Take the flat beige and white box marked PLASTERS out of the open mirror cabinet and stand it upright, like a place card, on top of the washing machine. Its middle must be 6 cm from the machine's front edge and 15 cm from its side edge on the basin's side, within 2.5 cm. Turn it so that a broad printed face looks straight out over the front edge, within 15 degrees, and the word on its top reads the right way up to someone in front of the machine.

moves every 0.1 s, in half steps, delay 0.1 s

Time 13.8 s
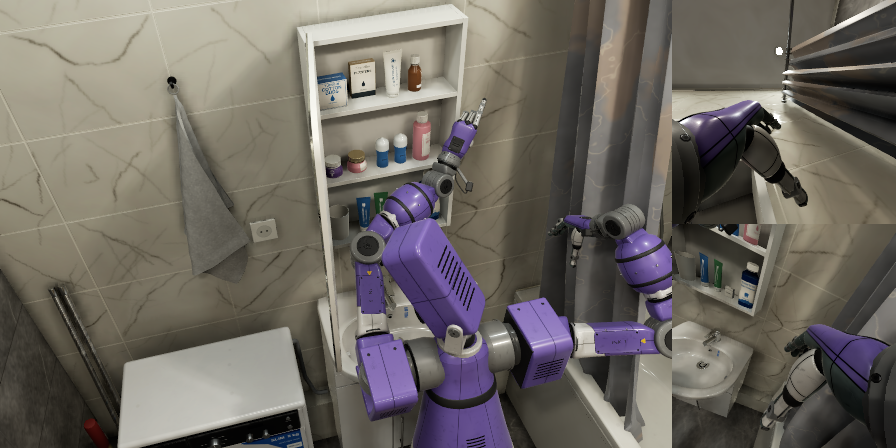C540 R636766529479598505483491598096t515488623i521606624m504606625r487607622e677774457 L586699596550492586479596521072t515512623i515394624m506457574r490460566e503746513

L502454498484500518500
L492440496480502500500
L482434496480504482500
L476432498482502472500e518460476
L472434498486498466500e518460474
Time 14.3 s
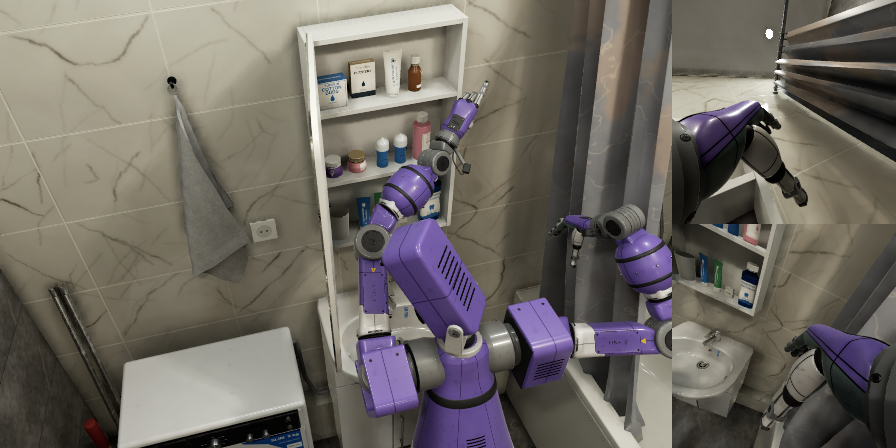C540 R636766529479598505483491598096t515488623i521606624m504606625r487607622e677774457 L583685596553505585483598505072t515512623i515394624m506457574r490460566e506735507

L468438496490496464500
L466440494492496464500
L462446494492492464500
L458450494494490464500
L456454494496488466500
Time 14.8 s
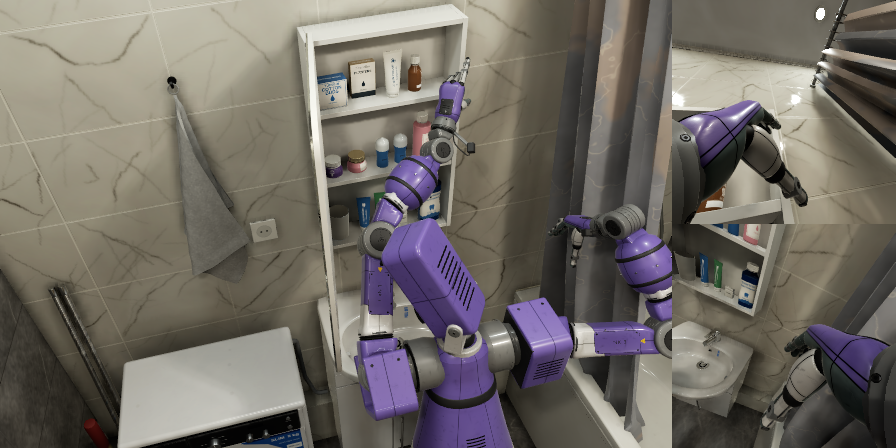C540 R636766529479598505483491598096t515488623i521606624m504606625r487607622e677774457 L574670595549496587514599497072t515512623i515394624m506457574r490460566e509730504

L454462496496486466500
L450466494494484466500e510482486
L446474496494484466500
L446478494494482468500
L444486496494482468500
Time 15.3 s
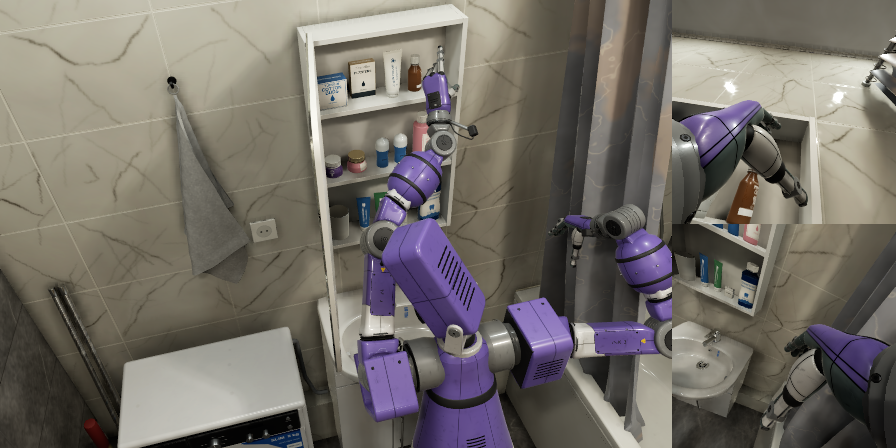C540 R636766529479598505483491598096t515488623i521606624m504606625r487607622e677774457 L560661594534487593544590496072t515512623i515394624m506457574r490460566e511726500

L442486496496482468500
L440492496496482468500
L440494492498484466500
L438494488498484466500e504490490
L438496488500484466500e506488488
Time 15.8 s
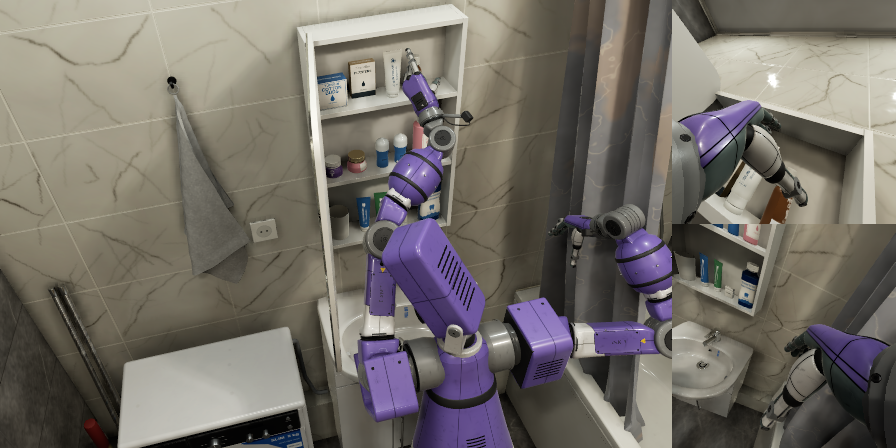C540 R636766529479598505483491598096t515488623i521606624m504606625r487607622e677774457 L541658592513483598572570503072t515512623i515394624m506457574r490460566e512725499

L436498484502484466500
L436502484502486466500
L438502482502488466500
L438504482502488468500
L444504482504490470500
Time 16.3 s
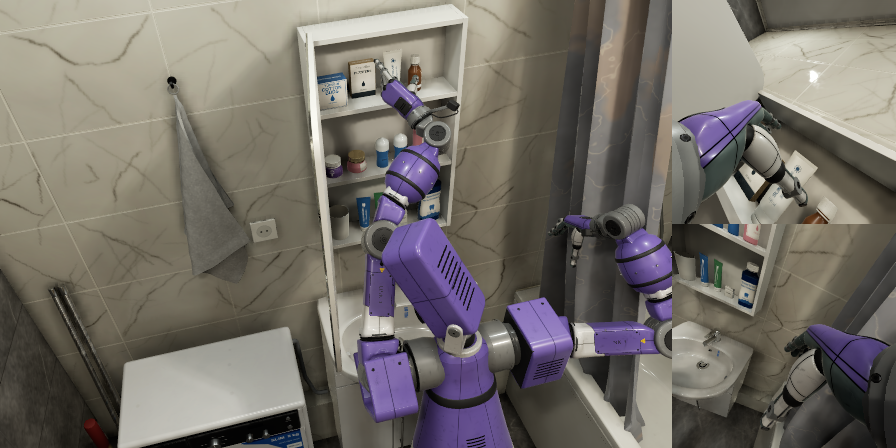C540 R636766529479598505483491598096t515488623i521606624m504606625r487607622e677774457 L525658588497480598588546513072t515512623i515394624m506457574r490460566e511724498

L452504484504492474500
L462504486502494478500
L468504488502496482500
L480502492500498488500
L490502496
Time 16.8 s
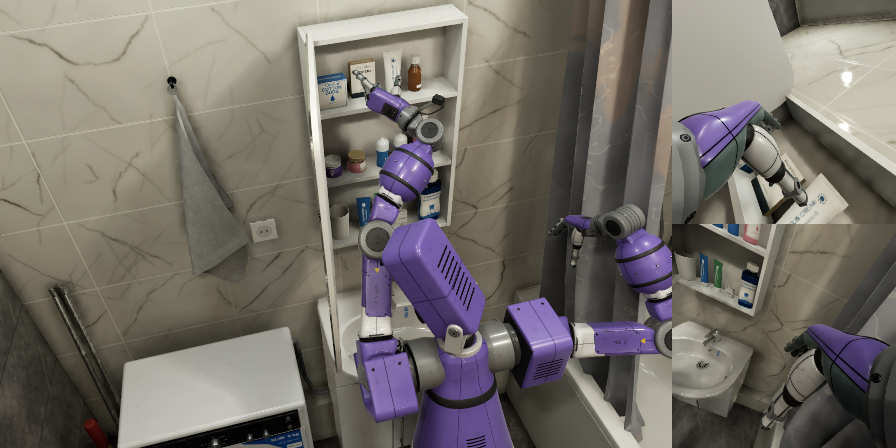C540 R636766529479598505483491598096t515488623i521606624m504606625r487607622e677774457 L514659584487479597595527519072t515512623i515394624m506457574r490460566e508723498

L500500498500500500500
hold
hold
L496498506498500506500t500496501i500503501
L490492514496500516500t500492502i500508502m500500497r500499498
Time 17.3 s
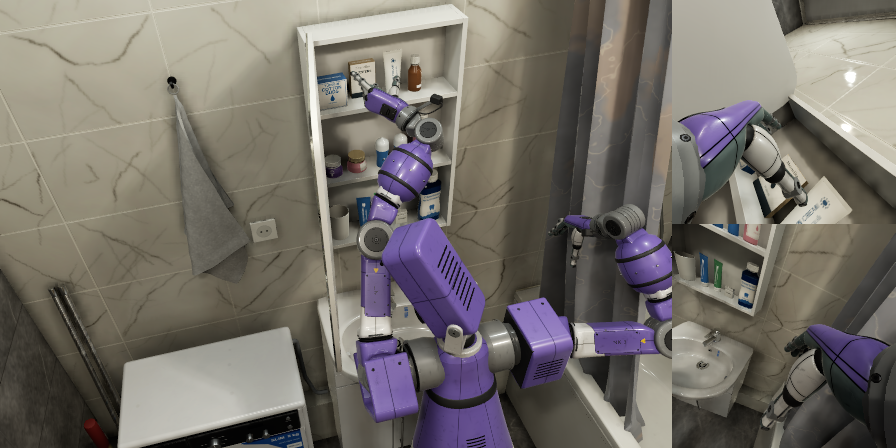C540 R636766529479598505483491598096t515488623i521606624m504606625r487607622e677774457 L513659584487480597594528519070t515511623i515395624m506457574r490460566e507723498

L486488520496500524500t500497501i500503501m500499500r500499500
L486488522496502526500t500503499i500497499m500500501r500500501e478496498
L486490522496502526500
L488488518494502528500
L486506526494502522500
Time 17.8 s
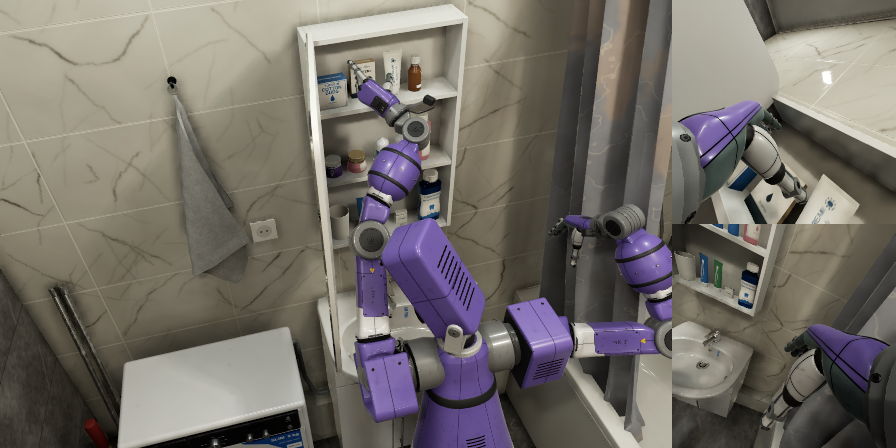C540 R636766529479598505483491598096t515488623i521606624m504606625r487607622e677774457 L510656589492481598587547517069t515511623i515396624m506457574r490460566e503723497

L486528538498500512500
L486542544500500504500
L490544542
L494536534
L498528526
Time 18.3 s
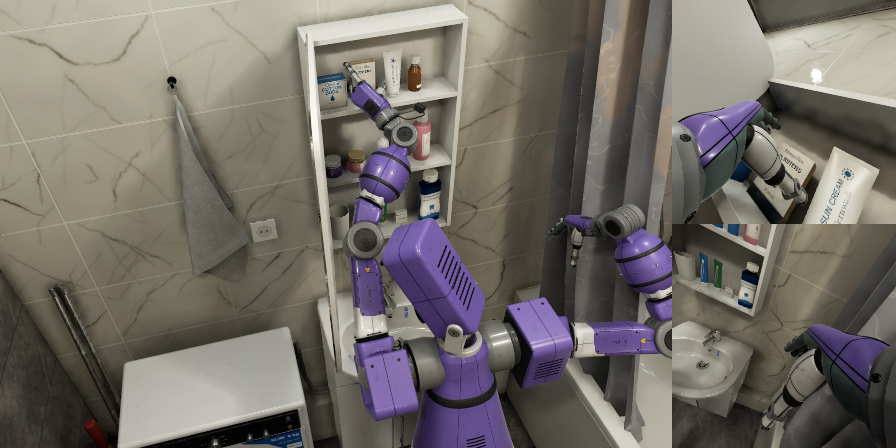C540 R636766529479598505483491598096t515488623i521606624m504606625r487607622e677774457 L506665600494483598582554515070t515511623i515395624m506457574r490460566e500729502

L498518522
L496510520
L498504518
L498500516
L500500512
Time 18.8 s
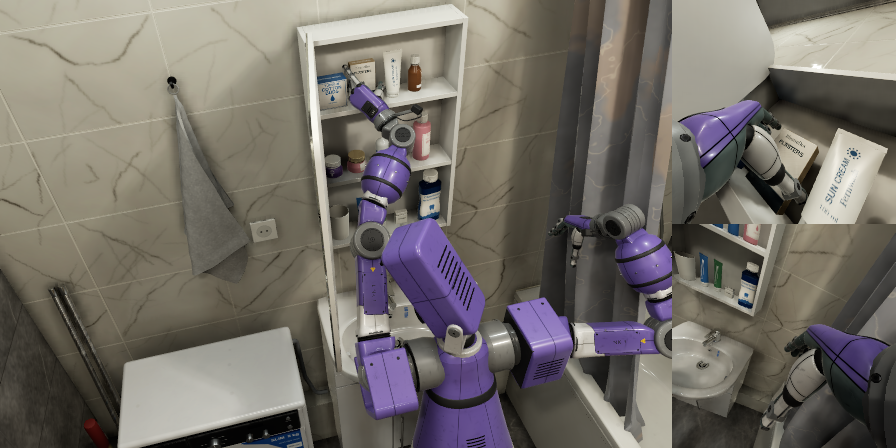C540 R636766529479598505483491598096t515488623i521606624m504606625r487607622e677774457 L506668605494483598583554515070t515511623i515395624m506457574r490460566e506732505

L500500510
hold
L500502504
hold
L500500500
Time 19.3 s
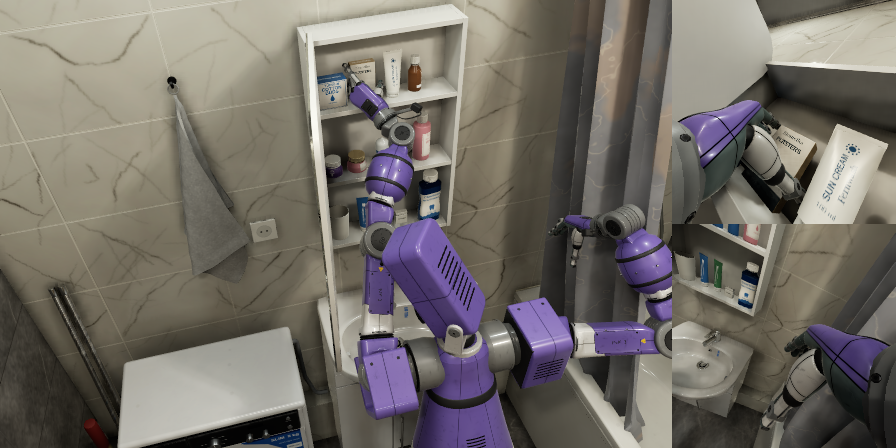C540 R636766529479598505483491598096t515488623i521606624m504606625r487607622e677774457 L506668607494482598583554515070t515511623i515395624m506457574r490460566e510733506

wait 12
Lt500492501i500508501
Lt500487501i500514501
Lt500485501i500515501
Lt500494501
Lt500497501i500504501m500500499r500500499
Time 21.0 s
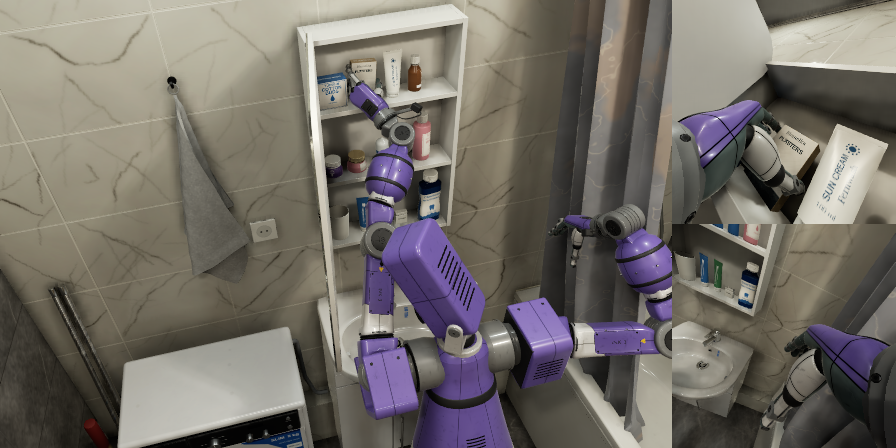C540 R636766529479598505483491598096t515488623i521606624m504606625r487607622e677774457 L506668607494482598583554515051t515499624i515409625m506457574r490460566e510733505

Lt500492501i500507501m500500497r500500497
Lt500486501i500511501
Lm500500497r500500497
Lt501487500i501513500m500500497r500500497
Lt501488500m500500497r500500497
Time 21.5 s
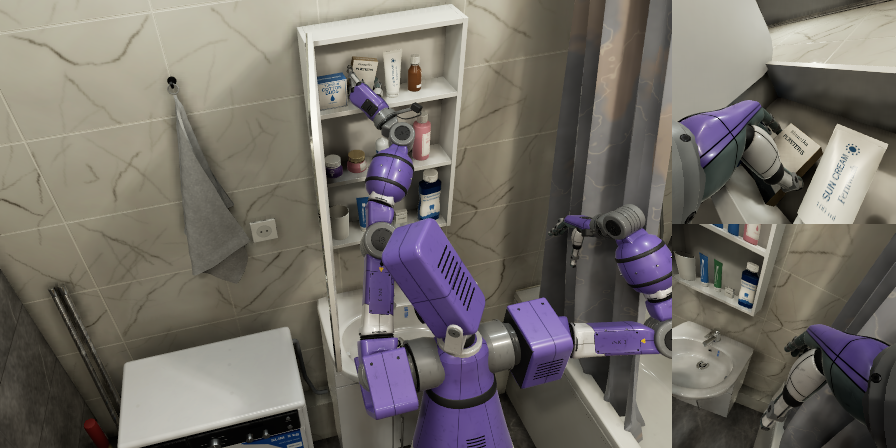C540 R636766529479598505483491598096t515488623i521606624m504606625r487607622e677774457 L506668607494483598583554515047t515496625i515411626m506457571r490460563e510733505

Lm500500497r500500497
Lm500500497r500499497
hold
L500500498t500487500m500500497r500499497
L502496490
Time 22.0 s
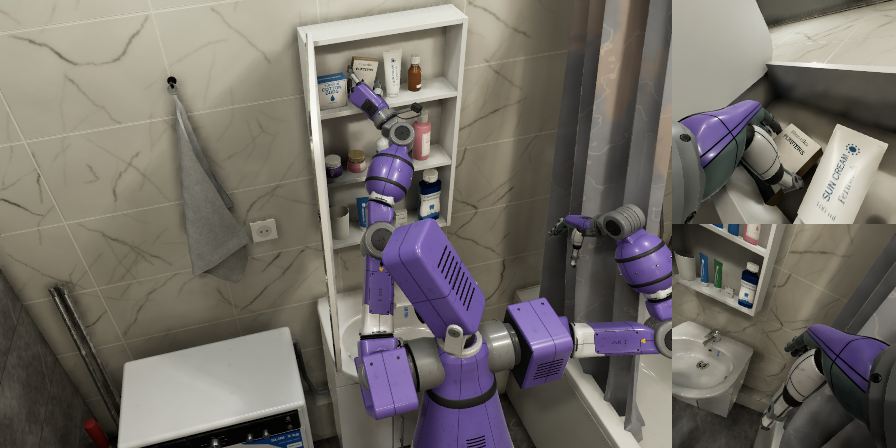C540 R636766529479598505483491598096t515488623i521606624m504606625r487607622e677774457 L506668607494483598583554515047t515496625i515412626m506456566r490459558e510733505

L504492478
L504490468m500499498r500499499
L504486462
L510472460
L516458460e504472478
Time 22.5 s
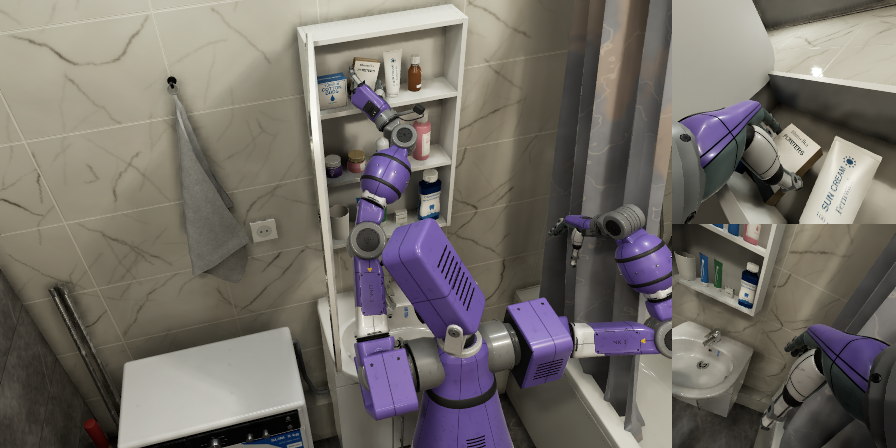C540 R636766529479598505483491598096t515488623i521606624m504606625r487607622e677774457 L507666601493482598583554515047t514496625i515411626m506456563r490458556e500730503

L524456458e514468476
L530462460t502488500i500513500r500499500
L536468462
L538472462
L540482462
